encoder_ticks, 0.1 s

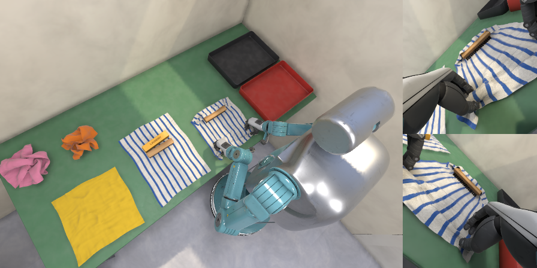R joints 5 25 -54 126 -17 -85 57, 319 -96 815, 1 0 -100, 100 1 1, 19, tips 15 26 124, 21 61 126, 4 60 125. L joints -1 24 -46 128 -17 -82 51, 322 113 815, 1 0 -100, -100 -1 -1, 11, tips 15 -33 125, 21 -57 126, 4 -60 125. Torso joints 348. Base. Camera 159 551 1939, 24 -33 -91, -61 -79 13
2109,2337,1437,3487,1860,1083,2695,19,15,26,124,21,61,126,4,60,125,2040,2317,1529,3499,1853,1115,2630,11,15,-33,125,21,-57,126,4,-60,125,348,0,0,2048

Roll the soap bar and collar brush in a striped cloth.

2108,2337,1436,3483,1860,1085,2696,9,15,31,124,21,53,125,4,55,125,2039,2317,1528,3495,1854,1116,2630,2,15,-38,125,21,-49,125,4,-55,125,347,0,0,2048
